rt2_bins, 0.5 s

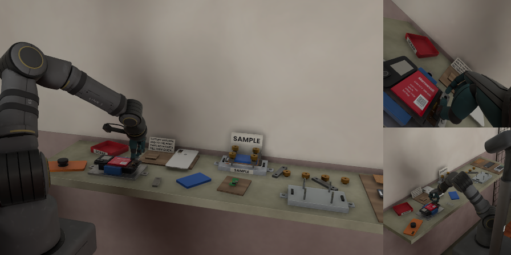R 521 -63 43, -1 9 -100, 100 0 -1, 7, tips 15 24 91, 15 51 92, 5 38 54. Base. Camera -526 -501 512, 93 23 -30, 24 -97 2

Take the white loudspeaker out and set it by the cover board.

0 157 142 145 128 128 128 255 128 128 128 128 128 128 128 128 128 128 128 128
